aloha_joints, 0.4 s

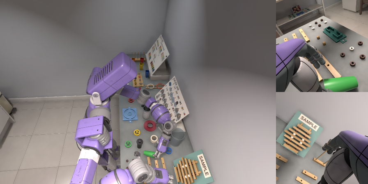R joints 110 110 -82 134 -95 74 -155, 292 -390 1193, 0 0 -100, 100 0 0, 96, tips 15 -12 123, 21 106 124, 4 106 125, -13 107 122. L joints 71 3 -82 66 101 -70 -43, 348 -140 954, -30 9 -95, 22 97 2, 57, tips 15 -11 125, 24 -83 125, 6 -83 125, -10 -40 66. Torso joints 538. Base. Camera 136 -625 2070, 9 69 -72, 99 -9 4
[1.238, 0.056, -1.425, 1.151, 1.758, -1.220, -0.751, 0.60, 0.015, -0.011, 0.125, 0.024, -0.083, 0.125, 0.006, -0.083, 0.125, -0.010, -0.040, 0.066, 1.927, 1.916, -1.436, 2.335, -1.654, 1.285, -2.701, 1.00, 0.015, -0.012, 0.123, 0.021, 0.106, 0.124, 0.004, 0.106, 0.125, -0.013, 0.107, 0.122, 0.538, 0.000, 0.000, 0.000]

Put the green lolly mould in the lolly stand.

[1.212, -0.019, -1.420, 0.998, 1.802, -1.319, -0.949, 0.60, 0.015, -0.011, 0.125, 0.024, -0.082, 0.125, 0.006, -0.083, 0.125, -0.010, -0.040, 0.065, 1.927, 1.916, -1.435, 2.336, -1.655, 1.286, -2.699, 1.00, 0.015, -0.012, 0.123, 0.021, 0.106, 0.124, 0.004, 0.106, 0.125, -0.013, 0.107, 0.122, 0.538, 0.000, 0.000, 0.000]
